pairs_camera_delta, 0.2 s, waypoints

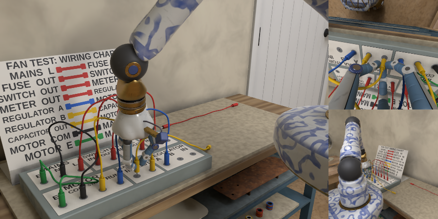R -69 123 757, 0 85 52, -96 14 -23, 7, tips 0 -14 146, 9 7 146, -7 4 145. Base. Camera 461, 0 -94 -34

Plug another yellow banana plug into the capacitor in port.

position x=+0 y=+6 z=+2 grip=-7 thumb thumb_x=+0 thumb_y=+10 thumb_z=-5 index index_x=-12 index_y=-9 index_z=-8 middle middle_x=+11 middle_y=-6 middle_z=-6 | base forward=+0 left=+0 turn_left=+0.0
